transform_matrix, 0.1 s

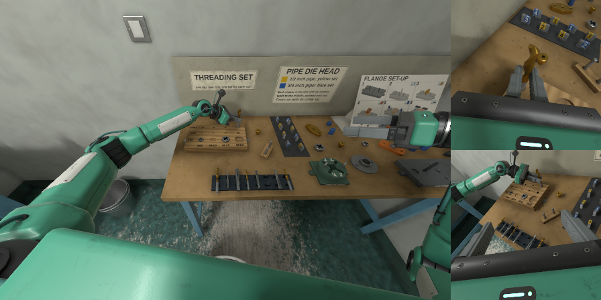R 493 -269 1170, 49 77 -41, 77 -60 -22, 110. L 774 47 955, 43 -75 -49, -87 -50 0, 13. Base. Head 9 47. Camera 135 12 1412, 67 11 -74, 16 -99 0
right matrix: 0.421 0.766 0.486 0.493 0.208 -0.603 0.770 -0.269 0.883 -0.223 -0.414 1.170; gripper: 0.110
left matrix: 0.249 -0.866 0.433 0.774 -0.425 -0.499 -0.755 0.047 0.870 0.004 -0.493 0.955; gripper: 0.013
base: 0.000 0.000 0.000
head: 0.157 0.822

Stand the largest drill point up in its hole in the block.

right matrix: 0.420 0.766 0.487 0.493 0.209 -0.603 0.770 -0.269 0.883 -0.221 -0.413 1.170
left matrix: 0.251 -0.867 0.430 0.773 -0.424 -0.498 -0.756 0.046 0.870 0.007 -0.493 0.950; gripper: 0.000
